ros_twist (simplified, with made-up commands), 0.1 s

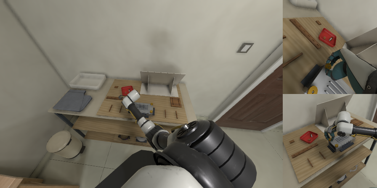R 543 -349 78, 0 0 -100, 84 -54 0, 15, tips 15 32 124, 24 63 125, 5 62 125, -10 41 57, -22 41 51. Base. Head -39 45. Camera 55 -55 760, 54 -44 -71, -63 -78 0

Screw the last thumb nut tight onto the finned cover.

twist: {linear: {x: 0.000, y: -0.001, z: 0.008}, angular: {x: -0.01, y: 0.01, z: -0.79}}
gripper: {position: 0.001}
thumb: {thumb_x: 0.000, thumb_y: 0.000, thumb_z: 0.000}
index: {index_x: 0.000, index_y: 0.000, index_z: 0.000}
middle: {middle_x: 0.000, middle_y: 0.000, middle_z: 0.000}
ring: {ring_x: -0.009, ring_y: 0.010, ring_z: -0.014}
little: {little_x: 0.000, little_y: 0.000, little_z: 0.000}
cmd_vel: {linear: {x: 0.000, y: 0.000}, angular: {z: 0.00}}
head: {pan: 0.00, tilt: 0.00}
